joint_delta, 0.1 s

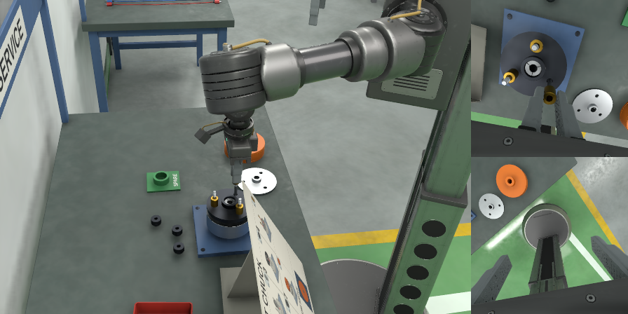R joints 115 14 -72 143 -83 34 -135, 300 -101 410, 0 0 -100, 0 -100 0, 110. L joints 94 48 -118 127 -68 -13 11, 389 313 151, 0 0 -100, 43 -90 0, 17. Torso joints 896. Base. Camera 130 1256 957, 21 -76 -61, -96 -29 3

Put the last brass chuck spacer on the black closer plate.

R500501500499500500498500 L495496488491513492493483
